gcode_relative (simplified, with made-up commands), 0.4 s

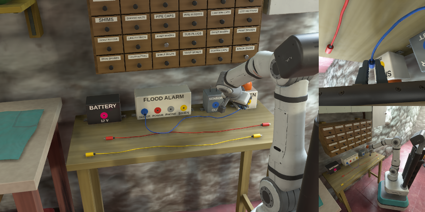R 431 -297 70, 11 -68 -72, 99 12 3, 13. Base. Camera -293 785 694, 69 -58 -44, -66 -75 -3

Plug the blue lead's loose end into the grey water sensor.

G91 G1 X15.9 Y29.6 Z6.9 A-0.1 B0.6 C16.7 S1.3
